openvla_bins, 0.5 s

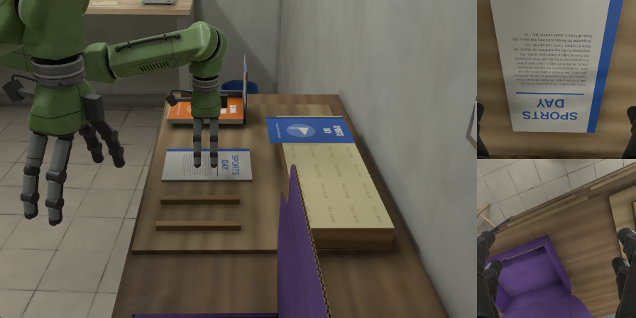R -220 32 689, -2 86 50, 34 -47 81, 126, tips 18 -74 147, 18 74 147, -18 74 147, -18 -74 147. L -76 -30 1198, -2 86 50, -3 -50 86, 126, tips 19 89 137, 18 -89 137, -18 -89 137, -18 89 137. Base. Camera 644, 2 -86 -50

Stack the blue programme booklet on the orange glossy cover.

128 128 128 128 128 128 255 128 128 128 128 128 128 128 128 128 128 128 128 129 138 132 128 128 128 255 128 128 128 128 128 128 128 128 128 128 128 128 128 128 128
